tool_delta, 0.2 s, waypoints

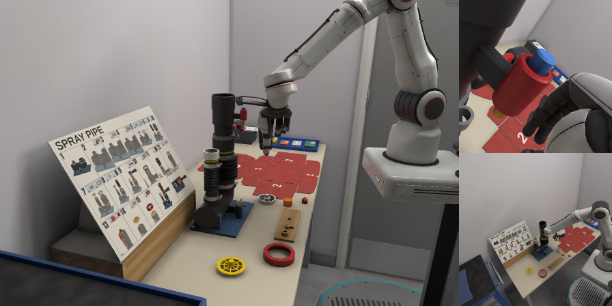R 130 372 1176, 1 99 14, 6 -14 99, 17, tips 21 47 177, 34 86 178, 9 86 178, -14 57 93, -30 56 84. Base. Camera 586, 0 32 95, 100 -1 0

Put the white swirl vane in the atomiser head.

R490493606502501495501t500500500i500499500l500500501 B500499500
